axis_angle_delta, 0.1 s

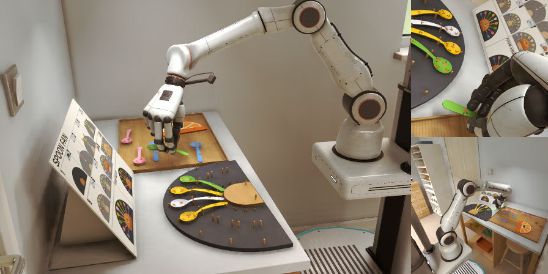R 710 24 75, 1 -2 -100, 52 85 -1, 7, tips 22 52 177, 34 80 178, 9 80 178, -15 61 79, -31 59 72. Base. Camera 732 1252 627, -10 -91 -39, -99 12 -2

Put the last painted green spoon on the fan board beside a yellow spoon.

position: -1.4 4.1 -0.1; rotation: 0.06 0.04 1.00 9.5; gripper: 0.0; thumb: 0.1 1.1 -0.4; index: -0.1 -0.5 -0.2; middle: 0.0 -0.5 -0.2; ring: 0.0 0.0 0.0; little: 0.1 -0.1 0.0
base: 0.0 0.0 0.0
